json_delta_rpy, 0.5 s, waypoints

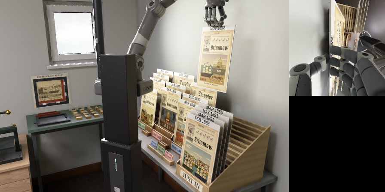R 278 -450 872, 6 -5 -100, -85 52 -8, 0, tips 0 -28 177, 30 -8 165, 0 -8 165, -30 -8 165. Base. Camera -1248 -909 820, 82 52 -23, 53 -85 -3

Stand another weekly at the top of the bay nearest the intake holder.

{"arm": {"position": {"x": 124.3, "y": 45.6, "z": 25.8}, "rotation": {"roll": -0.2, "pitch": -1.3, "yaw": 0.4}, "thumb": {"thumb_x": 0.0, "thumb_y": 29.3, "thumb_z": -11.9}, "index": {"index_x": 0.0, "index_y": -11.5, "index_z": -8.0}, "middle": {"middle_x": 0.0, "middle_y": -11.6, "middle_z": -8.1}, "ring": {"ring_x": 0.0, "ring_y": -11.6, "ring_z": -8.1}}}
